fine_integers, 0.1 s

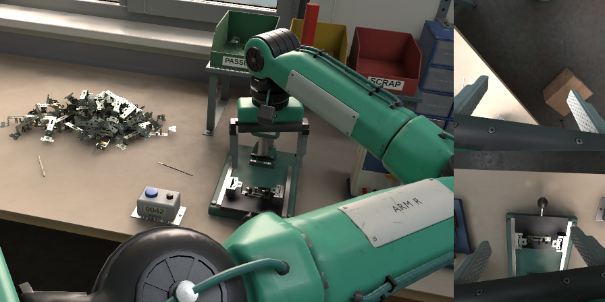R 403 -641 170, -4 -7 -100, 54 84 -8, 110. L 577 -28 415, 0 0 -100, 0 100 0, 110. Camera -126 -151 631, 68 -51 -53, -56 -83 7
40315,-64098,16965,-8813,-29964,1190,10981,57720,-2815,41529,7,-31395,-22,11000

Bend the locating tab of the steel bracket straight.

done
